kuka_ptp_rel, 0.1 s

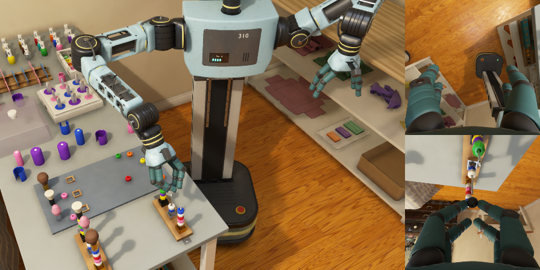R joints 100 64 -108 105 89 -45 -85, 567 -223 166, 46 34 -82, -59 80 0, 14, tips 18 -15 131, 19 15 131, -19 9 129, -19 -9 129. L joints -9 130 30 112 -47 90 -54, 386 277 360, 0 0 -100, 0 -100 0, 112, tips 19 66 131, 19 -66 131, -19 -66 131, -19 66 131. Torso joints 695. Base. Camera 1334 -246 1076, -73 10 -68, 10 99 4

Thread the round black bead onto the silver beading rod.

R: PTP_REL {A1 -0.03, A2 -0.18, A3 -0.03, A4 -0.17, A5 0.00, A6 0.06, A7 0.11}
R: GRIP(0.1)
R: SET_thumb({thumb_x 0.0, thumb_y 1.8, thumb_z -0.4})
R: SET_index({index_x 0.0, index_y -1.1, index_z -0.5})
R: SET_middle({middle_x 0.0, middle_y -1.5, middle_z -0.5})
L: PTP_REL {A1 -0.05, A2 -0.01, A3 -0.02, A4 -0.03, A5 -0.03, A6 -0.02, A7 -0.03}
